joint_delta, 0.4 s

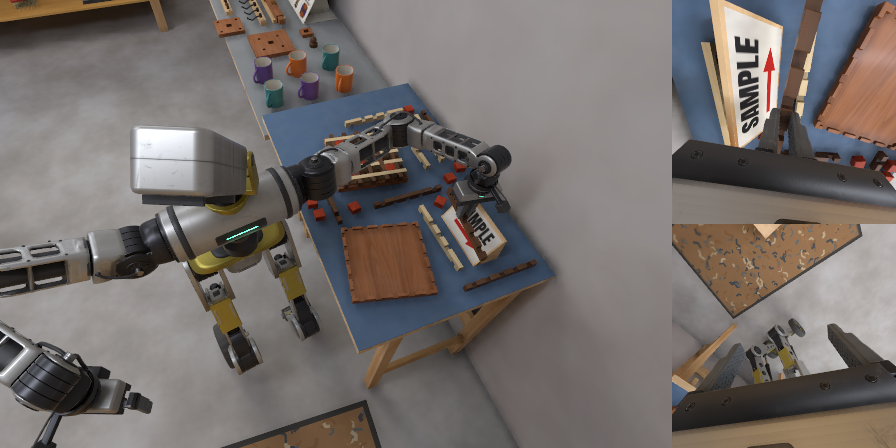R joints 2 116 14 120 -59 90 -117, 314 -345 191, 0 0 -100, -50 -86 0, 110. L joints 104 105 -85 97 -90 109 -25, 255 573 124, -1 -2 -100, -28 -96 3, 13. Torso joints 341. Base. Camera 610 -71 983, -47 30 -83, 49 87 3

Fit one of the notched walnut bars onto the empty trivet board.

R500499499501499499500500 L450533452667587415602487 T501 B500500500
